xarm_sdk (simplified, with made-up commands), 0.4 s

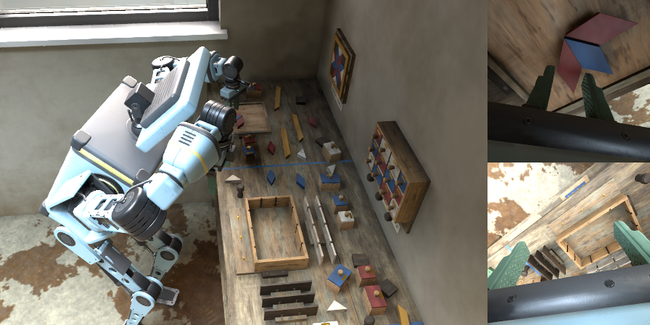R 419 -107 313, 0 0 -100, 0 100 0, 110. L 254 564 46, 0 0 -100, -38 -93 0, 36. Base. Camera 719 -977 1211, -19 71 -68, 96 27 2
right.set_servo_cartesian([418.5, -107.3, 313.3, 180.0, 0.0, 179.9])
right.set_gripper_position(850)
left.set_servo_cartesian([253.6, 563.9, 46.4, -179.8, -0.2, -22.2])
left.set_gripper_position(280)
base.move(0.0, 0.0, 0.0)

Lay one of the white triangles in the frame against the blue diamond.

right.set_servo_cartesian([418.5, -107.7, 313.2, 180.0, 0.0, 179.9])
left.set_servo_cartesian([277.0, 520.1, 120.7, -179.8, 0.1, -15.6])
left.set_gripper_position(342)
base.move(0.0, 0.2, 0.0)
